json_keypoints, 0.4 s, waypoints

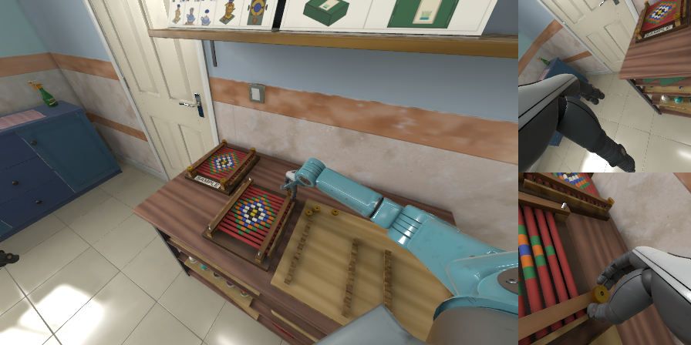R 558 -345 877, -1 -1 -100, 97 -23 -1, 34, tips 15 22 124, 23 71 125, 6 71 125. L 366 336 1105, 0 0 -100, -100 0 0, 96, tips 15 12 123, 21 -106 124, 4 -106 125. Base. Head -22 41. Camera 127 -31 1432, 70 -28 -65, -37 -93 0
{"right": {"points": [558.9, -344.0, 996.9, 531.8, -339.0, 877.0, 584.0, -351.3, 876.7], "thumb": [14.9, 22.3, 123.8], "index": [23.3, 70.7, 125.4], "middle": [6.4, 71.2, 124.8]}, "left": {"points": [366.5, 336.3, 1224.8, 308.5, 336.3, 1104.8, 424.5, 336.3, 1104.8], "thumb": [15.1, 12.0, 123.1], "index": [21.2, -105.7, 124.2], "middle": [4.1, -106.2, 125.3]}, "base": [0.0, 0.0, 0.000], "head": [-0.379, 0.713]}

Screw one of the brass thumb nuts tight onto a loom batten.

{"right": {"points": [558.5, -348.3, 997.1, 534.5, -361.6, 877.2, 582.0, -335.7, 877.0], "thumb": [15.0, 22.6, 123.9], "index": [23.3, 71.4, 124.6], "middle": [6.4, 71.1, 124.9]}, "left": {"points": [366.7, 336.3, 1224.8, 308.6, 336.4, 1104.8, 424.6, 336.4, 1104.7]}, "base": [0.1, -0.1, 0.000], "head": [-0.377, 0.712]}
